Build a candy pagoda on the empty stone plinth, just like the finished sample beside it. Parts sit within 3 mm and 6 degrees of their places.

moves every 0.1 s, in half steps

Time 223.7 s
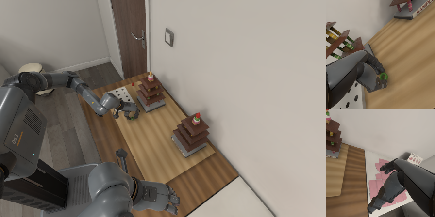C550 R501643276500600499600500494096t517487622i529606623m506607625r482607621e413610216 L461711403501600501411501454022t517474623i525437625m506434624r487460566e363671442

L500504500t500497500i499506500m500504500
Lt500501500i500501499m500505500
hold
Lm500505500
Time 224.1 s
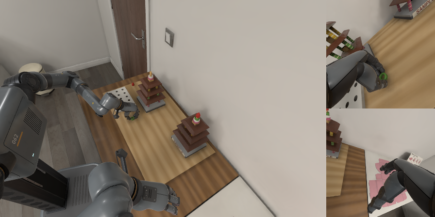C550 R500643276500600499600500494096t517487622i529606623m506607625r482607621e413610216 L461711403501600501411501454020t517475624i525438624m506439625r487460566e363671442

Lm500505500
Li500499500m500505500
Lt500498500m500501500
L500498500t500494499i500501500m500501499
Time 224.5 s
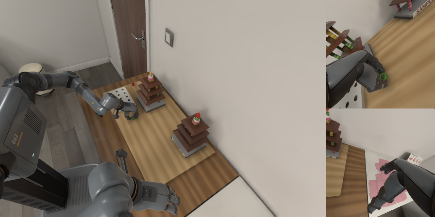C550 R500643276500600499600500494096t517487622i529606623m506607625r482607621e413610216 L461711403501600501411501454019t517475624i525437624m506443625r487460566e363671442

L502488501t500491498i500503499m500502498r500500497
L503472503t500494499
L508448510i500502500r500500497
L513426520r500500497e517472515
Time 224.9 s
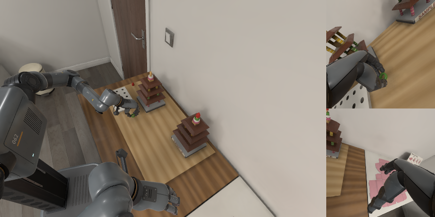C550 R501643276500600499600500494096t517487622i529606623m506607625r482607621e413610216 L462703404501600501411501454017t517473623i525437624m506442624r487460563e365669443

L518412527500498500500e523464516
L521406530r500499498e525464515
L525402531i500502499e528464511
L524402533t501495499r500499499e530462510
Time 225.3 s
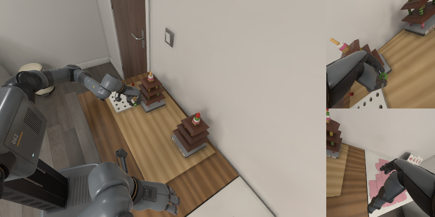C550 R501643276500600499600500494096t517487622i529606623m506607625r482607621e413610216 L467682411501600501411501453017t517473623i525438624m506442624r487459561e370661446

L524402535
L524404535m500503499r500500499
L525404538500498500500t500494499
L525406538i500503499
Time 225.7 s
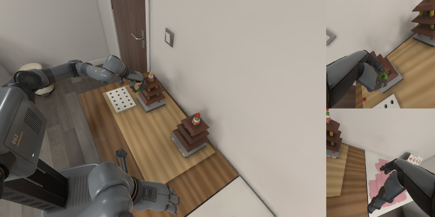C550 R500643276500600499600500494096t517487622i529606623m506607625r482607621e413610216 L473661419501600501412501453017t517473623i525438624m506442624r487459560e377653448

L529406541
L530410543r500499499
L533420548501498498500t501494499
L533432548
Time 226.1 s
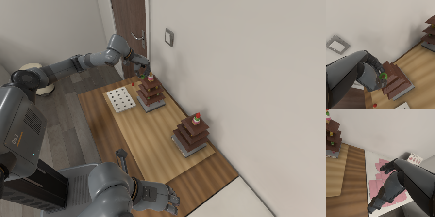C550 R500643276500600499600500494096t517487622i529606623m506607625r482607621e413610216 L480643429501600501412501452016t517473624i525438624m506442624r487458559e385644447

L529458539
L523480531r500500499
L520494528
L521502530
